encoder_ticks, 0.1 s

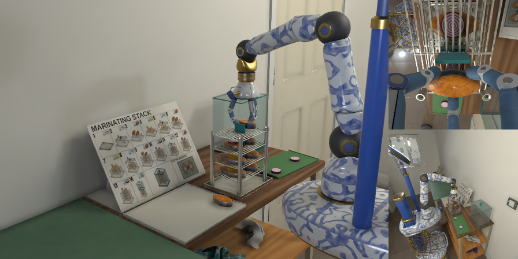R joints -25 6 -29 107 4 68 25, 440 -7 230, -1 0 -100, 87 -50 -1, 45, tips 0 -29 146, 25 15 146, -29 17 147. Torso joints 502. Base. Camera -463 1278 704, 63 -71 -30, -75 -66 -1
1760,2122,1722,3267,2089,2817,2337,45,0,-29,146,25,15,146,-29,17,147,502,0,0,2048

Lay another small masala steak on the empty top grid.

1759,2121,1723,3269,2086,2813,2339,30,0,-24,145,19,15,144,-20,11,144,502,0,0,2048
